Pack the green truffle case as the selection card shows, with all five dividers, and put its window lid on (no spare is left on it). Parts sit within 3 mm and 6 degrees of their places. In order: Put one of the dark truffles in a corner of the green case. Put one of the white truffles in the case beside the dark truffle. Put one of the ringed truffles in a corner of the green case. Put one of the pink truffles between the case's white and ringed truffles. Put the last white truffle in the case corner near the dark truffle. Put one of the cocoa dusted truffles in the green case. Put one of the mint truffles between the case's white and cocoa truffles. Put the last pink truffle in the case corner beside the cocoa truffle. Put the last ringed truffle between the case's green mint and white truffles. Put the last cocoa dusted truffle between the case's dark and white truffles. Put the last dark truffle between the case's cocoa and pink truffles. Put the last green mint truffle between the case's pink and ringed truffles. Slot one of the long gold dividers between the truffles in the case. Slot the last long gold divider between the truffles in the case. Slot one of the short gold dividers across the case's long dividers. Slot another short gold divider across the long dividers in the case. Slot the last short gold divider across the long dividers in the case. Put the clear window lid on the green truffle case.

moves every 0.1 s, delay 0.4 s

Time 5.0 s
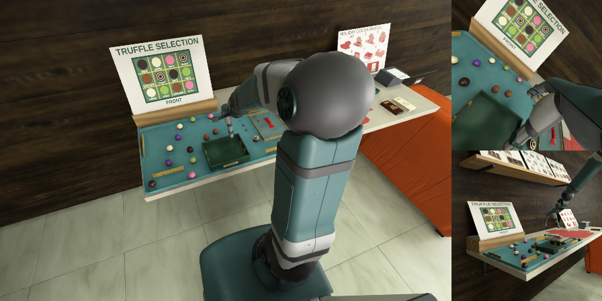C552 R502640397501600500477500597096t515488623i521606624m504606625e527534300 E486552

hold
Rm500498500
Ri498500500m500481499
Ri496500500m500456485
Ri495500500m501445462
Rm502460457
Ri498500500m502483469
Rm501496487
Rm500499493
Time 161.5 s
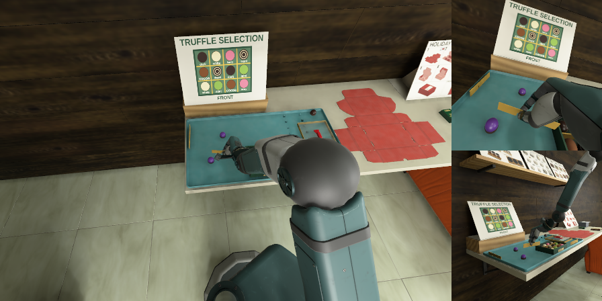C558 R498678363458589517522492597000t515540623i517552625m507545564e530560281 E555558

R501500500 B500500424
B500500421
B500500419
B500500418
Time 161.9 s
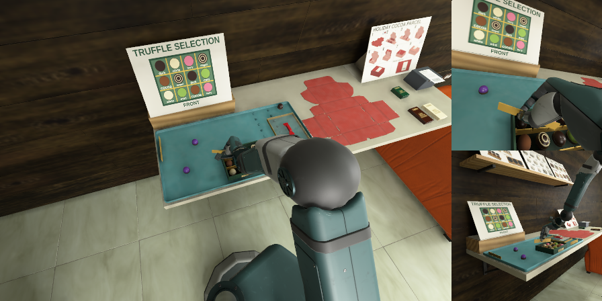C558 R499678363458589517523492597000t515540623i517552625m507545564e530559281 E555558

R501499500500500500500 B500500419
B500500420
B500500423
B500500426
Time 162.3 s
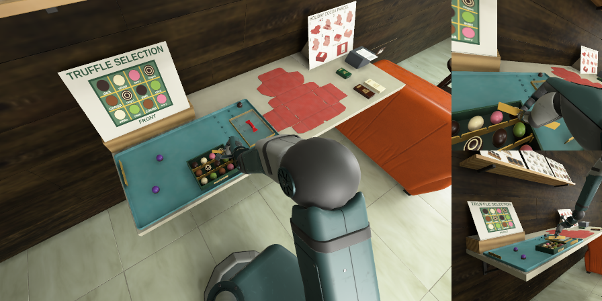C558 R499678363458589517523492597000t515540623i517552625m507545564e530560281 E555558

B500500430
R500500500 B500500435
B500500441
R500500499 B500500447
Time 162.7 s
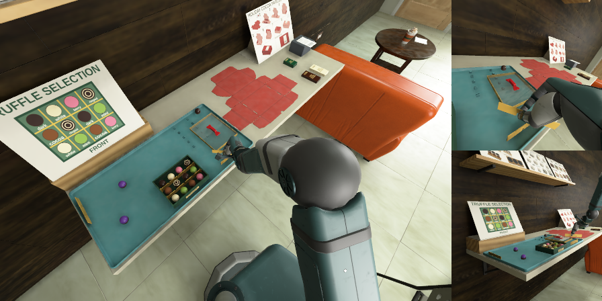C558 R499677364458589517523492597000t515540623i517552625m507545564e530559281 E555558

R500500499 B500500454
B500500462
B500500470
R499500500 B500500479
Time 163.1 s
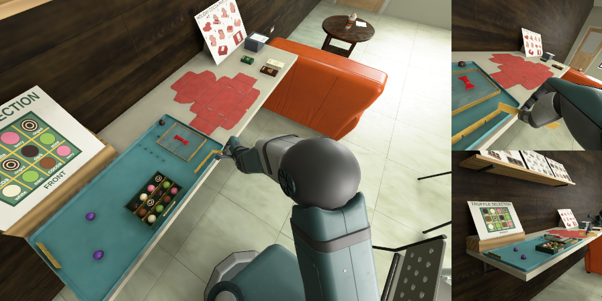C558 R499677364458589517523492597000t515540623i517552625m507545564e530560281 E555558

B500500487
hold
B496500499
Rt502509497i501491497m500500499 B490500499
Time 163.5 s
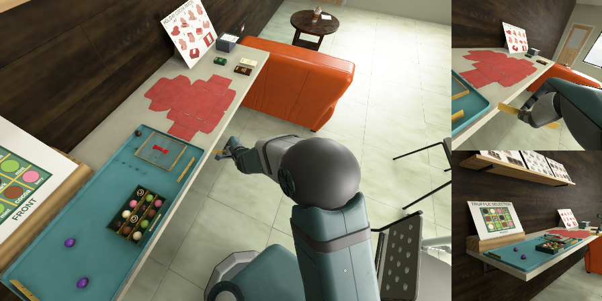C558 R499678363458589517523492597000t515540623i517552625m507545564e530559281 E555558

R499499499 B483500496
B477500494
B471500493
B465500492
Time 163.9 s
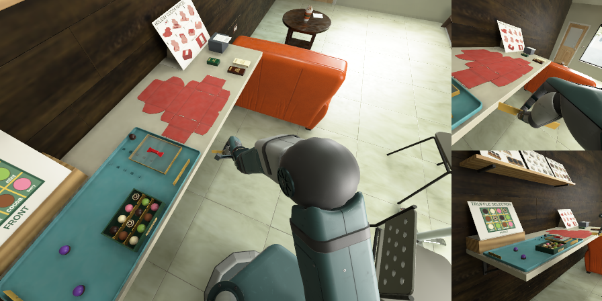C558 R498678363458589517522492597000t515540623i517552625m507545564e529560281 E555558

B459500490
B453500489
B448501487
B444501486
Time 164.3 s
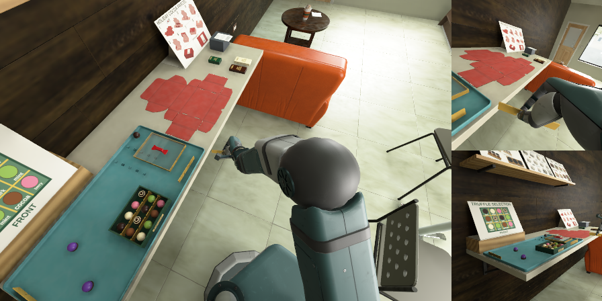C558 R498678363458589517522492597000t515540623i516552625m507545563e529559281 E555558

B440501487
B437501487
B434501485
B431501485
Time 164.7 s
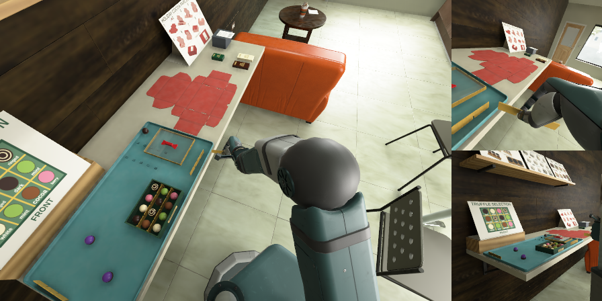C558 R498677363458589517522492597000t515540623i516552625m507545563e530559281 E555558

B430501484
B429501484
B428501483
B428501483
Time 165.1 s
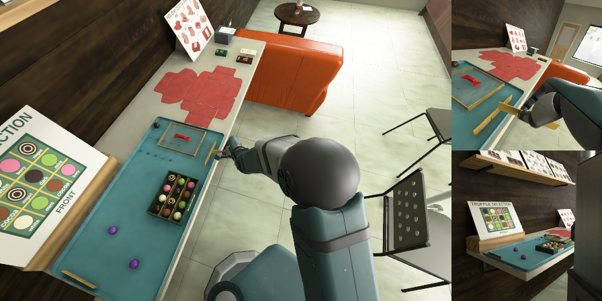C558 R498678363458589517522492597000t515540623i516552625m507545563e530559281 E555558

B429501483
B430501484
B432501484
B434501485
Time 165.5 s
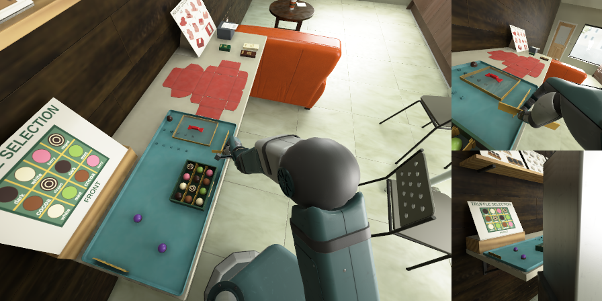C558 R498677363458589517522492597000t515540623i516552625m507545563e530559281 E555558

B437501486
B441501487
B445501488
B449501489
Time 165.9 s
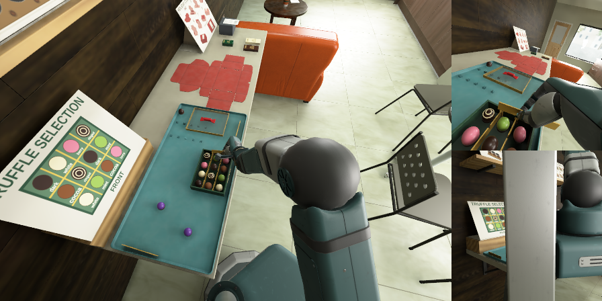C558 R498677363458589517522492597000t515540623i516552625m507545563e530559282 E555558

B455501490
B461500491
B466500493
B472500493
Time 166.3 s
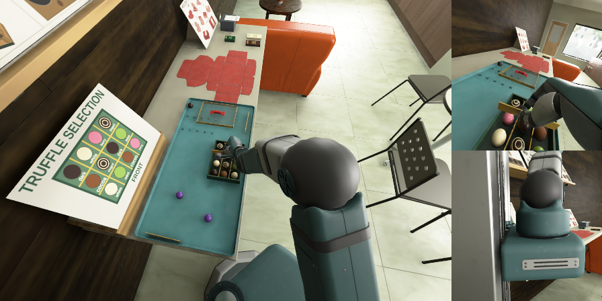C558 R498677363458589517522492597000t515540623i516552625m507545563e530559281 E555558

B478500494
B485500496
B492500498
hold
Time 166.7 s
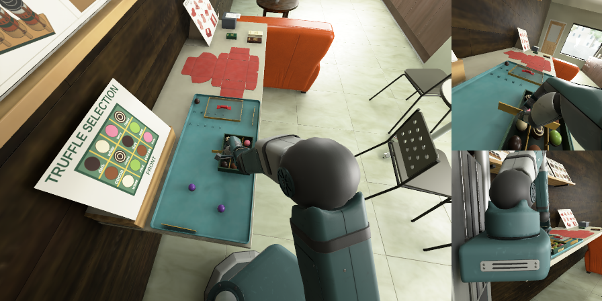C558 R498677363458589517522492597000t515540623i516552625m507545563e530559281 E555558

hold
R503500504
R506500509500501500500
R512500516500503500500
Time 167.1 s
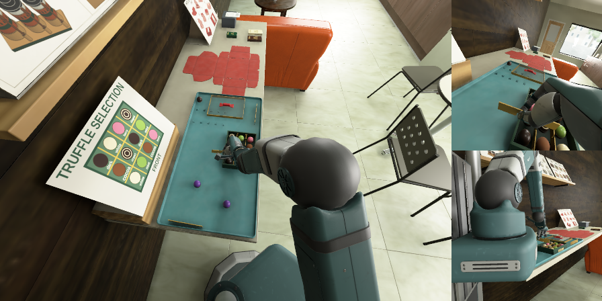C558 R498677364458589517522492597000t515540623i516552625m507545563e530559282 E555558

R519500524500504500500
R523500530500505499500
R526501533500505499500
R524500532500505499500
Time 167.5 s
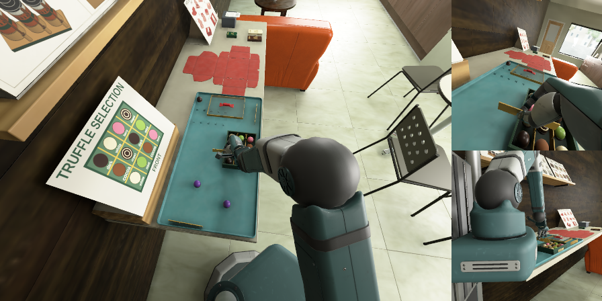C558 R500678365458589517523492597000t515540623i516552625m507545563e530560282 E555558

R521500528500504499500
R516500520500503499500
R511500511
R506500505
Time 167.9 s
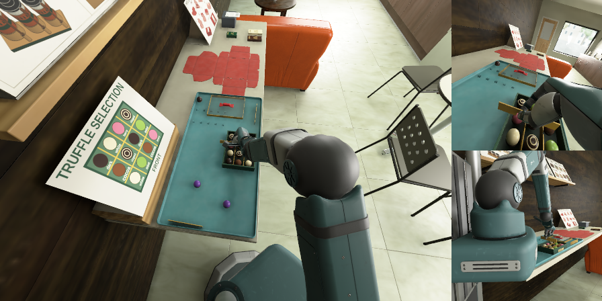C558 R509678378460589520530492595000t515540623i516552625m507545563e535565286 E555558

hold
hold
hold
R501502499499498497500
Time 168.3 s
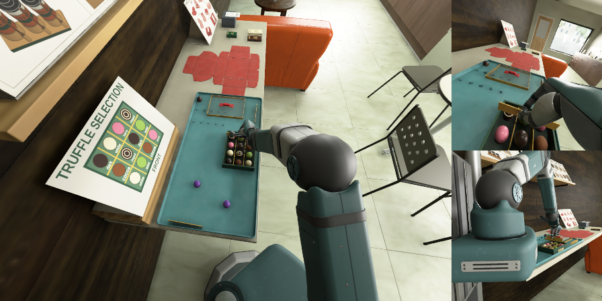C558 R515678387462590521534493594000t515540623i516552625m507545563e537569290 E555558

R500505499498496495500
R500507500498495495500
R500508500499496496500
R500509500499498498500
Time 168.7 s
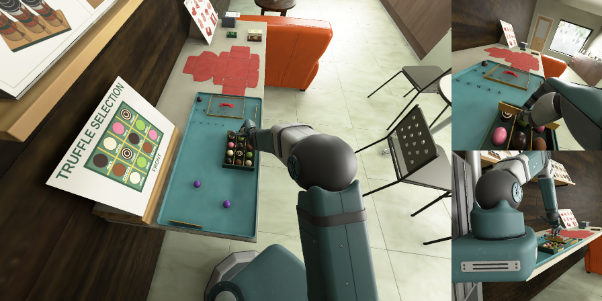C558 R516678387462590521533492594000t515540623i516552625m507545563e538569290 E555558

R500510499
R499506500
R498502500
R499501499501500501500
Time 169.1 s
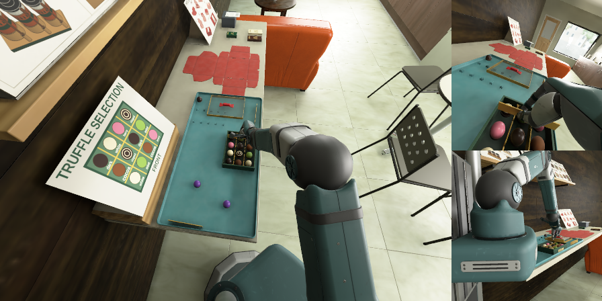C558 R516682387467593516527493596000t515540623i516552625m507545563e537571291 E555558

R500502499502501501500
R501502499503502502500
R501502498502502502500
R500501498501501501500
